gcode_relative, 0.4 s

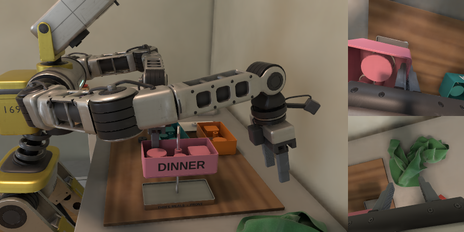R 575 -411 984, 25 0 -97, 0 -100 0, 56. L 330 -158 919, 0 0 -100, 0 100 0, 3. Base. Camera 260 -951 1310, 15 93 -34, 99 -15 2

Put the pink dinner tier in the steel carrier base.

T2 G91 G1 X-0.2 Y0.1 Z-66.8 A0.0 B0.0 C0.0 S0.0
